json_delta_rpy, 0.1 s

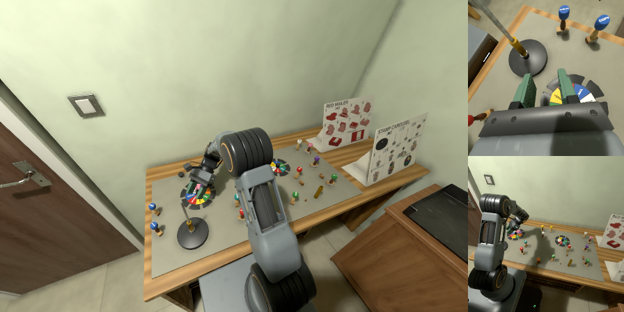R 448 140 114, -47 63 -63, 80 60 0, 40. Base. Camera 18 136 674, 70 -27 -66, -37 -93 0

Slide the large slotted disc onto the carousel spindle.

{"arm": {"position": {"x": 21.4, "y": -5.5, "z": 0.0}, "rotation": {"roll": -2.5, "pitch": -2.1, "yaw": 0.1}}}
